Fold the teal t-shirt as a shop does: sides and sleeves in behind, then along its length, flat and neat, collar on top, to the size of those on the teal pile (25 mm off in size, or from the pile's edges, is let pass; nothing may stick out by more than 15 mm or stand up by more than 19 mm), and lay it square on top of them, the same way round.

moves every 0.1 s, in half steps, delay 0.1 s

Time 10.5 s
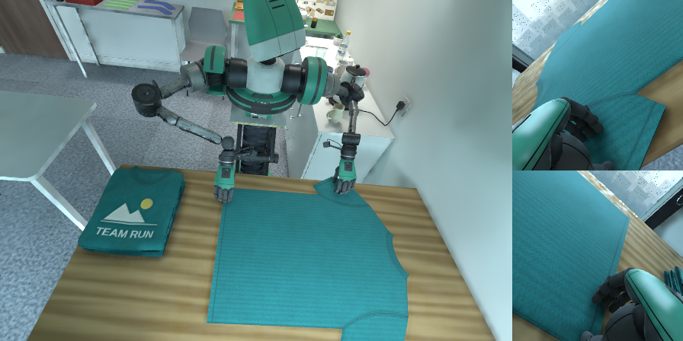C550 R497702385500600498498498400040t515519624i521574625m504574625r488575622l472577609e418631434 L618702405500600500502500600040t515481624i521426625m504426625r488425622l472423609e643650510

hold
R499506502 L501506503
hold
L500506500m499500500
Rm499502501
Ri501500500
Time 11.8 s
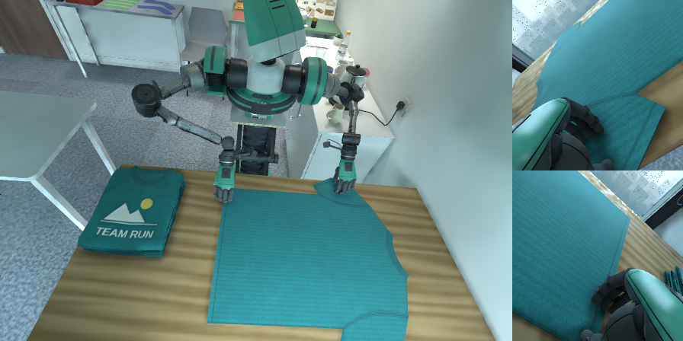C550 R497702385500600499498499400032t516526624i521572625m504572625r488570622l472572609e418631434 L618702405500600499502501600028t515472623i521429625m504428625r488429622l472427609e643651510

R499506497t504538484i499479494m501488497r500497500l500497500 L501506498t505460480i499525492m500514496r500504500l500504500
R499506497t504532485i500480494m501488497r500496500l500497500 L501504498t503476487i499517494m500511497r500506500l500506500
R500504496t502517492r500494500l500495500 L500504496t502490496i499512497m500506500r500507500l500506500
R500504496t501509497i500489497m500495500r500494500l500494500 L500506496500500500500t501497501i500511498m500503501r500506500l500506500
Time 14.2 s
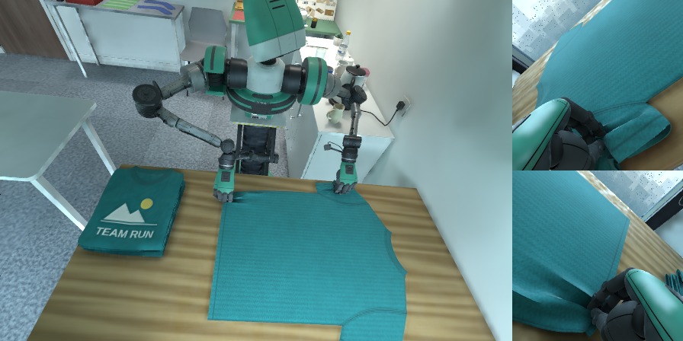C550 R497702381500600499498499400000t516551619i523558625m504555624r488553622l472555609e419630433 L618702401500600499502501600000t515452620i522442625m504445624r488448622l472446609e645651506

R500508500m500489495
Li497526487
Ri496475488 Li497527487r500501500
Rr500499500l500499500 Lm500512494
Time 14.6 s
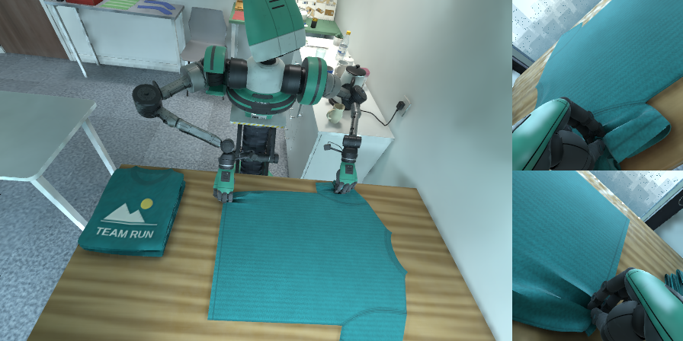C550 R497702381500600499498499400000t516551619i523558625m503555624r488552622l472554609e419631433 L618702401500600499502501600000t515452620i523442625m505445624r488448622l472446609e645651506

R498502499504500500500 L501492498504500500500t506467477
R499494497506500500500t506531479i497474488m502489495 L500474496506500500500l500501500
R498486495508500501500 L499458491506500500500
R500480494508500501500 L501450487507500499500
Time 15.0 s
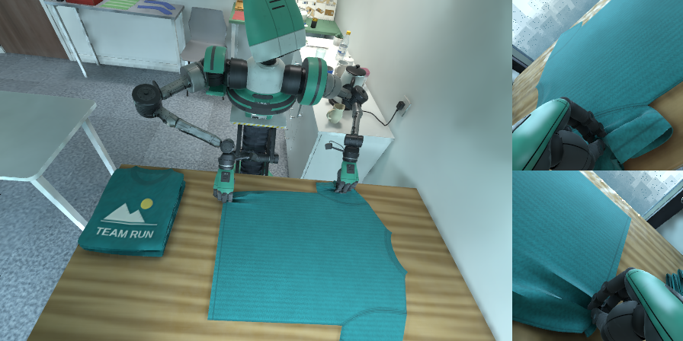C550 R497701381500600503498503400000t516551619i522558626m504555624r488552622l472553609e419630433 L618698400500600502502498600000t515452620i523442626m505445624r488449622l472447609e646650504

R500476494507500499500t506531478i497473487m501488494r500499500l500499500 L501452483507500499500
R501478492507500499500 L500454478506500500500
R498482488506500500500 L500456474506500500500
R499482487506500500500 L500458470
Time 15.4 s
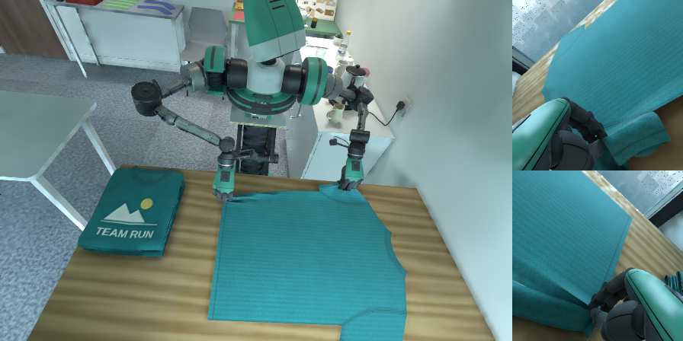C550 R497696380500600508498508400000t516551620i523558626m504555625r488551622l472553609e420627432 L618688396500600507502493600000t515452620i523442626m505445624r488449622l472447609e650646496

R499482487506500500500 L501462466504500500500
R499482487507500499500 L500464463504500500500
R498484484506500500500 L501466461506498500500
R499486482506500500500 L500470457506498500500
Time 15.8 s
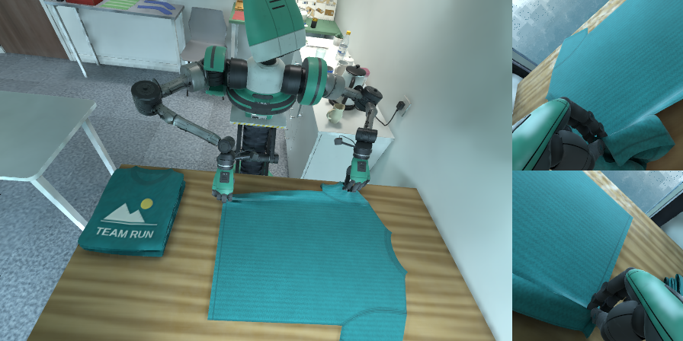C550 R497693377500599513498513401000t516551620i523558626m504555625r488551622l472553609e420625431 L618681389500599510502490599000t515452620i523442626m505445624r488449622l472447609e653638486

R501488483506500500500 L499474454504500500500
R499488482507500499500 L500476452504500500500
R499490482507502499500 L501480451504500500500
R499492480506502500500 L502484449504500500500
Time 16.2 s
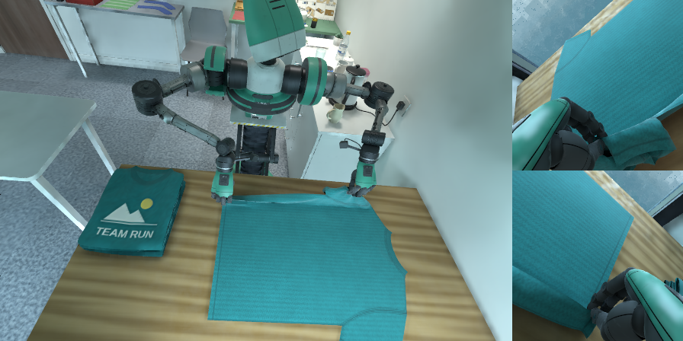C550 R497690373501598518498518402000t516551620i523558626m504555625r488551622l472553609e422624430 L617676379500599514502486599000t515452620i523442626m505445624r488449622l472447609e655624474

R499494480506500500500 L500490448504500500500
R498494480506500500500 L500492446504500500500e482438439
R498496480506500500500 L500496446504500500500e478448439
R499498480506500500500 L500498446504500500500e475458440
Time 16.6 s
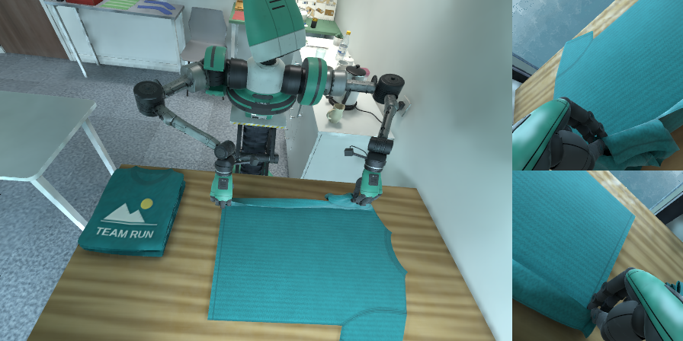C550 R497690370500597522498522403000t516551620i523558626m504555625r488551622l472553609e424624428 L617674369500598519502481598000t515452620i523442626m505445624r488449622l472447609e651611461

R500498485504500500500 L501498461503500499500
L501500483
hold
R499500502
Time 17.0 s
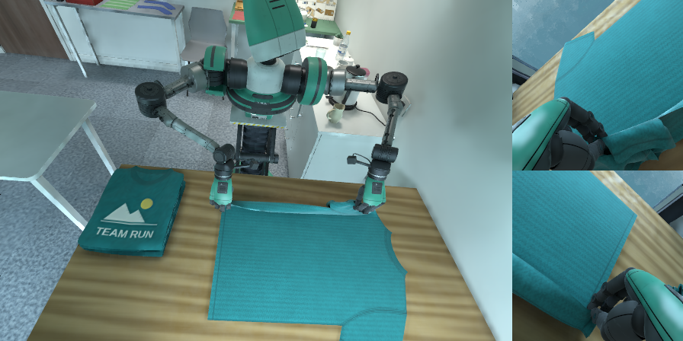C550 R497689368501597525498525403000t516551620i523558626m504555625r488551622l472553609e426624427 L617674363500598520502480598000t515452620i523442626m505445624r488449622l472447609e649607456

hold
hold
hold
R497500501
hold
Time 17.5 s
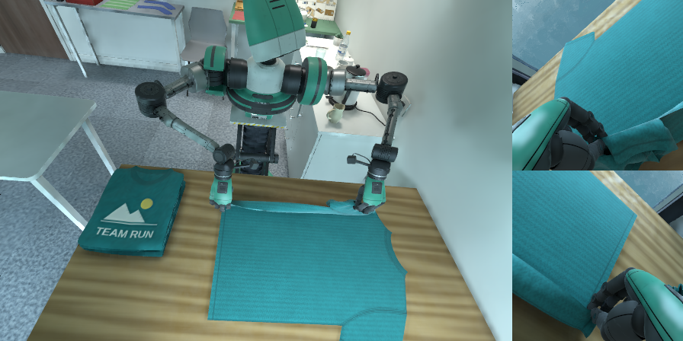C550 R497690368501597524498524403000t516551620i523558626m504555625r488551622l472553609e425624427 L617674364500598520502480598000t515452620i523442626m505445624r488449622l472447609e649607456

hold
hold
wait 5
R501498492502500501500 L499498480502500501500
R502496486504500500500 L499500461504500500500
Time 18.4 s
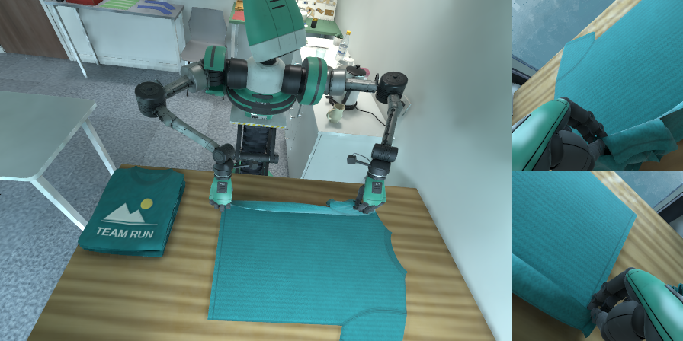C550 R496690368500597525498525403000t516551620i523558626m504555625r488551622l472553609e426624427 L617674363500598520502480598000t515452620i523442626m505445624r488449622l472447609e648606455

R501498481506500500500 L497506449504500500500
R498504480507500499500 L497514449504500500500
R499506482507500499500 L500520452504500500500
R498508484506500500500 L501522455504500500500
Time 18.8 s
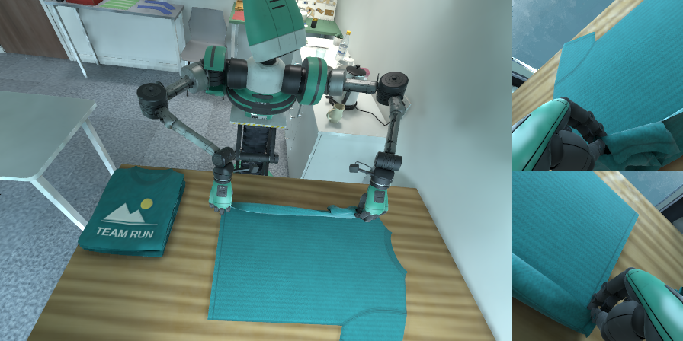C550 R497690364501596529498529404000t516551620i523558626m504555625r488551622l472553609e428624425 L617676354500597524502476597000t515452620i523442626m505445624r488449622l472447609e641603443

R500510485506500500500 L500526459504500500500
R500514485506500500500 L501530461504500500500
R499514487506500500500 L500534463504500500500
R498514488506500500500 L500536468504498500500
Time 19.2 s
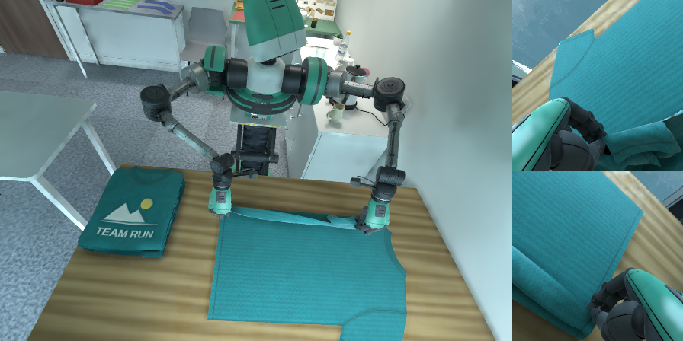C550 R497692361501594534498534406000t516551620i523558626m504555625r488551622l472553609e432626422 L617682345500596528503472596000t515451620i523442626m505445624r488449622l472447609e635605434

R499516491506500500500 L499538471504500500500
R499518491506502500500 L501540477505500498500
R499518493506500500500 L501544481
R499518493504500500500 L500544485503500499500
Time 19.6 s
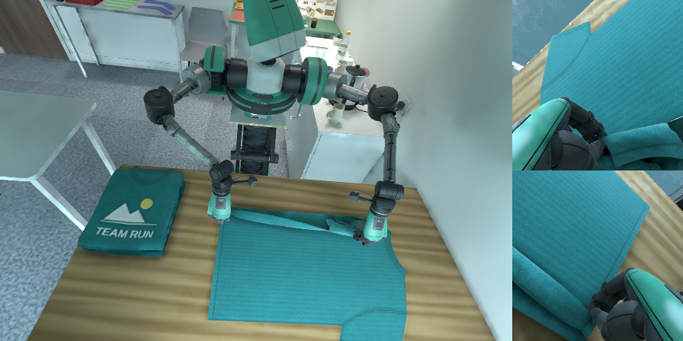C550 R496695359501592538498538408000t516551619i523558626m504555625r488551622l472553609e434627421 L616690340500595532502468595000t515451620i523442626m505445624r488449622l472447609e628611426

R500518496504500500500 L499546491504500500500e468514472
R501518498506500500500 L500542494504500500500e462502471
R498512499 L502524496503500499500e472496480
hold
